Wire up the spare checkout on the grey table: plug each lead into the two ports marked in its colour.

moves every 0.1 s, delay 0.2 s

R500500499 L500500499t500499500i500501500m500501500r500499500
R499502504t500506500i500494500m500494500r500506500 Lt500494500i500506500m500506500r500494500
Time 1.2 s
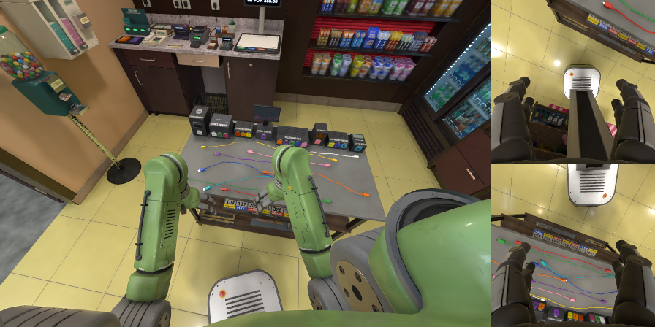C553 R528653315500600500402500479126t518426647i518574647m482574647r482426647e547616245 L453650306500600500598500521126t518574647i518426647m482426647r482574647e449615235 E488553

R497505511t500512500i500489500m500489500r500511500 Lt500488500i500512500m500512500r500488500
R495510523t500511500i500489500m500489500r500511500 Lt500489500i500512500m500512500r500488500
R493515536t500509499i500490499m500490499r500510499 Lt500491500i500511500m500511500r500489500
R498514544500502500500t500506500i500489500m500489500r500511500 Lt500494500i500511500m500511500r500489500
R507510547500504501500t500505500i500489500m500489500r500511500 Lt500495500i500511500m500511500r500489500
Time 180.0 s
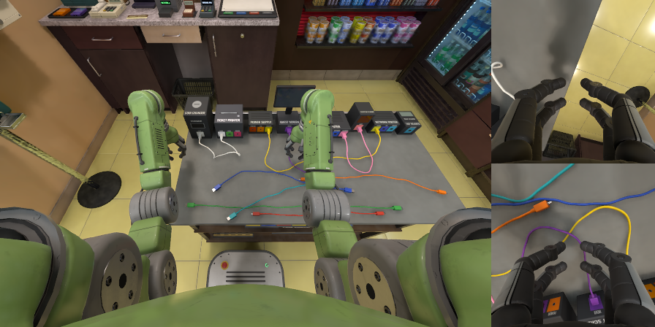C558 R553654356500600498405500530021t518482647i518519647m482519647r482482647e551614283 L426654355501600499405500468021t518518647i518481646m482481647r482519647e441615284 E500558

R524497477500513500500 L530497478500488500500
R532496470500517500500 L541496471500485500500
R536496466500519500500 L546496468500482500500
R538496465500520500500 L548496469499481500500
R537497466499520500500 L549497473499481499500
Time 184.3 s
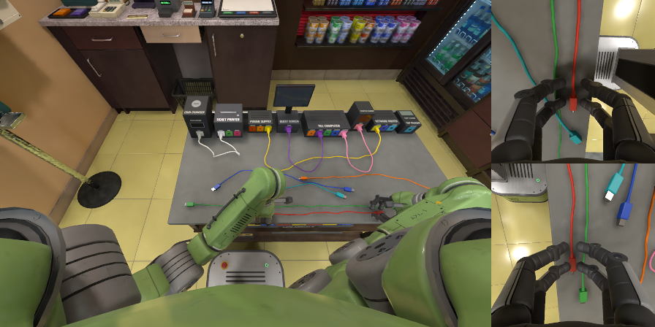C558 R621664296485598516500484599009t518487645i518512645m482512645r482489645e564620251 L514666297502600500500500400021t518518647i518481646m482481647r482519647e457629250 E500558

Rt500499501m500503501r500497501
Rm500501500r500499500
hold
R499500500499500500500 Lt500497500i500502500m500503500r500497500
R499500499495500500500 L499500499500500502500t500495500i500504500m500505500r500495500
R499500499491500500500 L499500499500500504500t500495500
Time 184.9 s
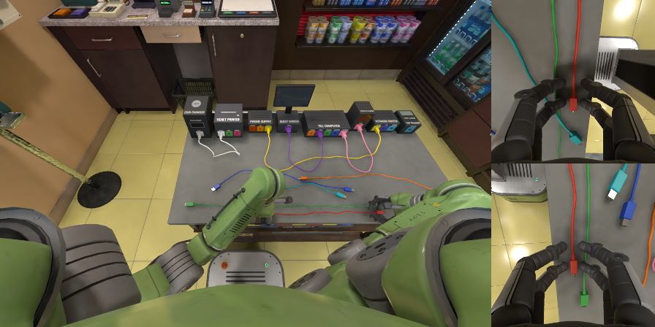C558 R621665296485598516500483599015t518484647i518516646m482516646r482484647e564621251 L514666297503600500500500400021t518518647i518481646m482481647r482519647e457630250 E500558

R499502499489500500500 Lt500495500i500504500m500505500r500495500
R499503499489500500500 Lt500495500i500504500m500505500r500495500
Lt500495500i500504500m500505500r500495500
Rr500498501 Lt500495500i500504500m500501500r500499500
R499501498499500500500r500498501 Lt500495500i500504500m500500499r500500499
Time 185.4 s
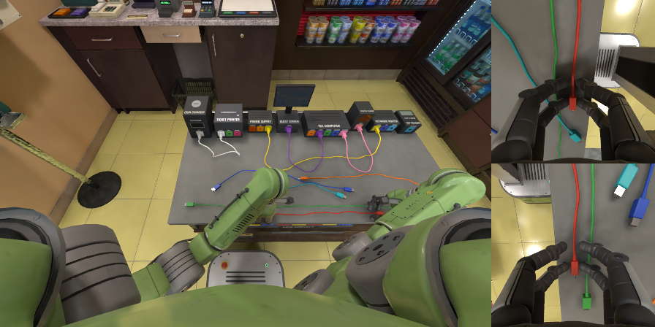C558 R621666296485599501500499600015t518484647i518516646m482516646r482485646e566618254 L514666296499600500500500400008t518510647i518487646m482487647r482513647e458628250 E500558

Lt500495500i500504500m500500499
Rm500499501r500498501 Lt500495500i500504500
Rr500498501 Lt500494500i500505500
Li500506499
Rr500498501 Li500507499
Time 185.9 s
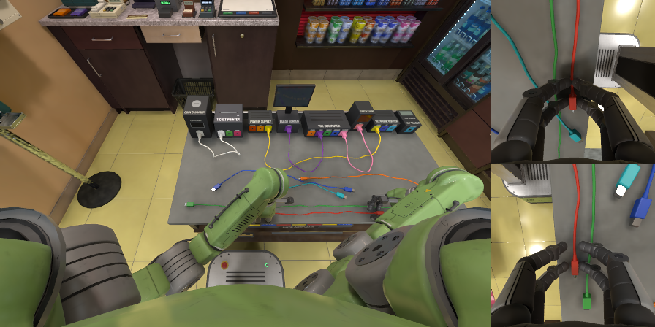C558 R621666296485599500500500600015t518484647i518516646m482517647r482484646e567618255 L514666296499600500500500400000t518505648i518490647m482487647r482514647e458628250 E500558

R499502499 Lt500495498i500505498m500502500r500499500
Lt500484491i500522489m500518492r500482492
Rm500499500 Lt500473483i500536477m500534481r500467481
Lt500465475i500546464m500542469r500458470
Rm500499500r500499500 Li500545465m500541470r500459471
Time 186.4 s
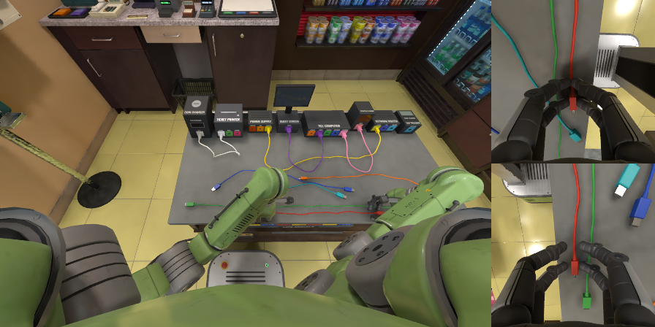C558 R621665296486599500500500600015t518484647i518516646m482516647r482484647e567618255 L514666296499600500500500400000t518504648i518490648m482489646r482512646e458628250 E500558

Li500544466r500460472
Lm500541471
R498502499500500497500t500505500i500495500m500494500r500505500
R497503498500500490500
R496502498500500487500t500505500i500495500m500494500r500506500
R497501499500500490500t500505500i500495500m500497500r500503500
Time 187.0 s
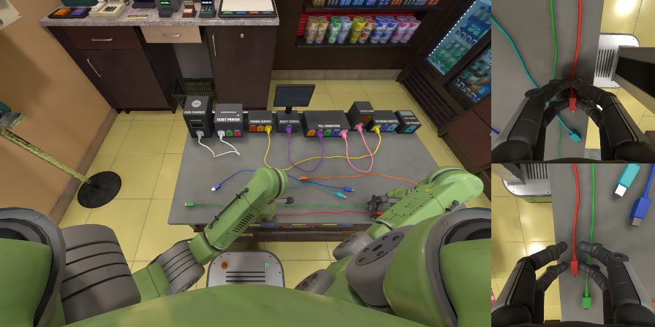C558 R621666296487599500500500600014t518485647i518515647m482515647r482484647e566618254 L514666296499600500500500400000t518503648i518492647m482489646r482511645e458628250 E500558

Rt500505500i500495500m500499499r500501499 Lt500467476
Rt500505500i500495500
Rt500506500i500495500
R499500499t500506499i500494499
Rt500507499i500493499r500501500
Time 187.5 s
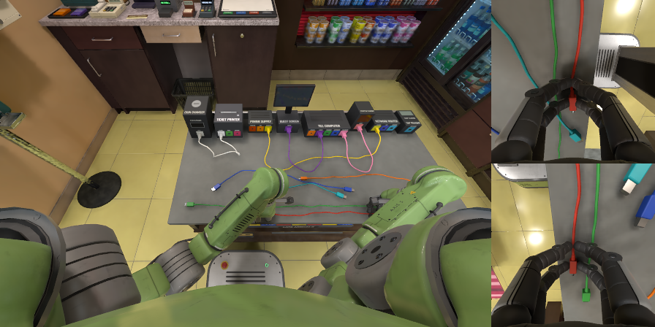C558 R621666296501600500500500600000t518492647i518509647m482513647r482486647e560622252 L514666296499600500500500400000t518503648i518492647m482489646r482511645e458628250 E500558

Rt500508496i500490495m500492497r500507497
Rt500520489i500473485m500475488r500525488
Rt500530480i500459470m500461475r500539475
Rt500533477i500455464m500457469r500542470
Rm500458470r500541471
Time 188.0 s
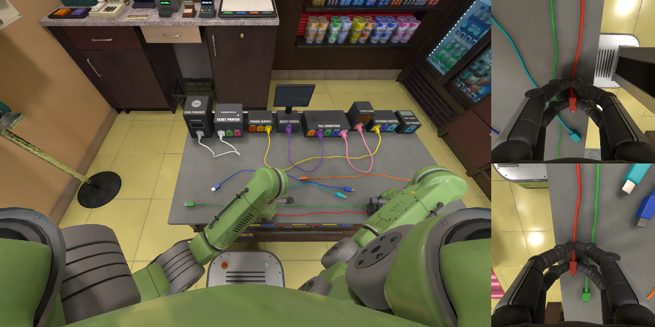C558 R621666296500600500500500600000t518495647i518508648m482511646r482488646e560622252 L514666296499600500500500400000t518503648i518492647m482489646r482511645e458628250 E500558

Ri500457466
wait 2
R500495501 L500497501
R500489503 L501492503500501500500
R502477509501498499500 L503484508500502500500
R502467515501497499500 L504478513500504500500
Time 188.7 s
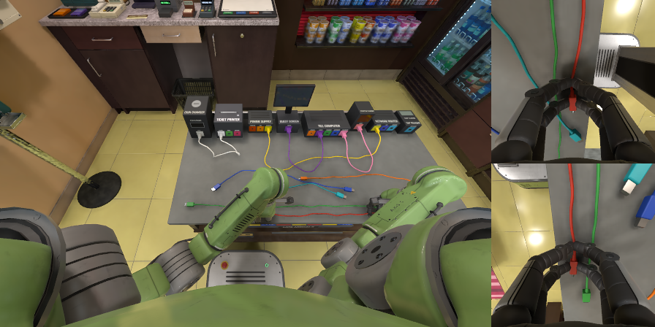C558 R621666296500600500500500600000t518496647i518506647m482511646r482490646e560622252 L514666297499600500500500400000t518503648i518492647m482489646r482511645e458628250 E500558

R496462523501494500500 L503473518500506500500
R487464528501491500500 L500473522500508500500
R476472532502489500500 L495474524501511500500
R468480535502487501500 L489477524501513500500
R462487535503486501500 L483482522500515500500
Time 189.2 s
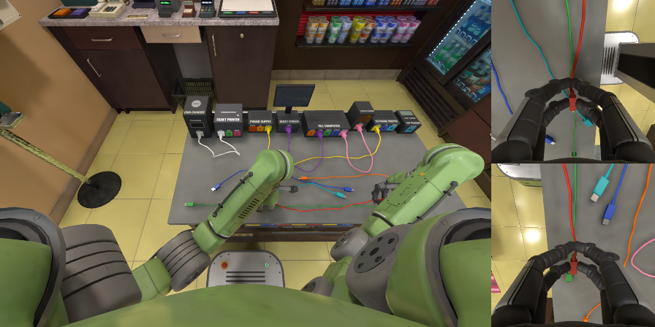C558 R619651305501600501491499600000t518496647i518506647m482511646r482490646e564613256 L516655304499600500491499400000t518503648i518492647m482489646r482511645e463619256 E500558

R460490534503486501500 L480487520500515500500
R458493532503486501500 L478491519501516500500
R457494530503486501500 L477494518501516500500
R455496526502486501500 L478496519500516500500
R453497524502485501500 L479497520500516500500
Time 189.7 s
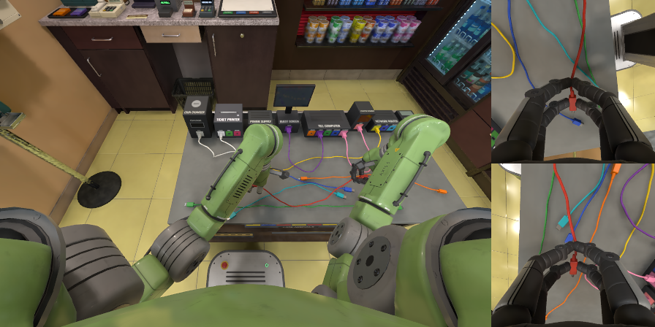C558 R601644323499600505467495594000t518496647i518506647m482511646r482490646e561610261 L508646316499600500466500406000t518503648i518492647m482489646r482511645e463610259 E500558

R451498522503485502500 L481497522501516500500
R451498519503485502500 L483498524501516500500
R450498516502484502500 L484498526500516500500
R449498514502484502500 L484499527500516501500
R450499515502484503500 L484500527501516500500
